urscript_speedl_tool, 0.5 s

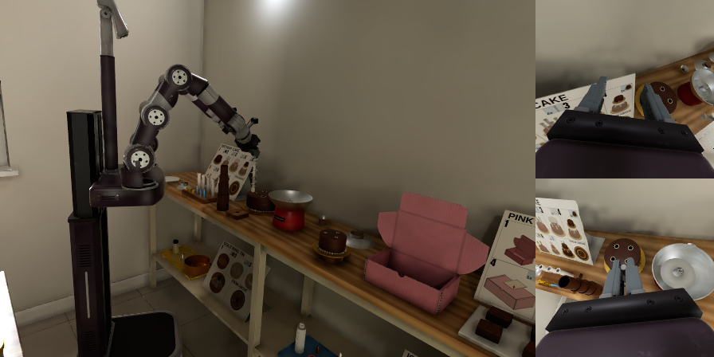R -41 223 1465, 37 61 70, 88 0 -47, 11. L -128 193 1823, 79 59 14, 18 -1 -98, 62. Base. Camera 543, 2 23 97, 100 -7 0

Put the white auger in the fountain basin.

speedl(in_tool([0.079, 0.209, -0.003, -0.45, 0.01, 0.35]), a=5) # right
rq_move(255) # right
speedl(in_tool([0.000, 0.000, 0.000, 0.00, 0.00, 0.00]), a=5) # left
rq_move(86) # left
set_base([0.000, 0.000, 0.000])
